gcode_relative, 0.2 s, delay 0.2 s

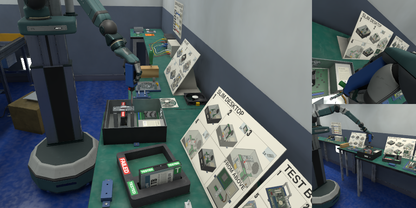R 662 431 257, 8 0 -100, 79 61 6, 36, tips 16 20 124, 20 70 124, 4 72 125. Base. Camera 1652 250 661, -85 25 -47, 27 96 2

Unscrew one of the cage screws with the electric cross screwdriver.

G91 G1 X0.0 Y0.0 Z0.0 A0.0 B0.0 C0.0 S21.5
